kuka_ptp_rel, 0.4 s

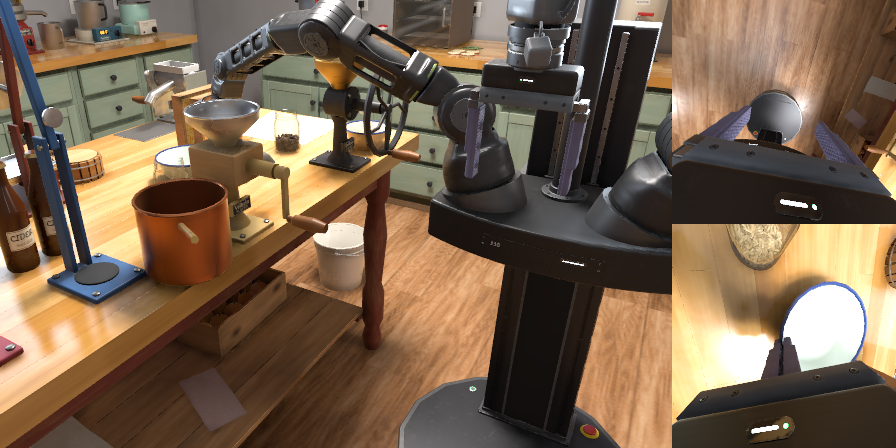R joints 63 38 -46 67 42 49 -122, 79 -856 921, 5 -32 -95, 17 -93 32, 3. L joints -70 19 -34 97 -6 79 38, 390 -16 1154, 0 0 -100, 0 -100 0, 110. Torso joints 591. Camera 1106 127 1427, -77 -45 -45, -51 86 0

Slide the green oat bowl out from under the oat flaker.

R: PTP_REL {A1 0.26, A2 -0.07, A3 0.27, A4 -0.08, A5 0.10, A6 0.07, A7 -0.21}
R: GRIP(29.8)
L: PTP_REL {A1 0.00, A2 -0.05, A3 -0.01, A4 0.05, A5 -0.02, A6 -0.01, A7 -0.01}
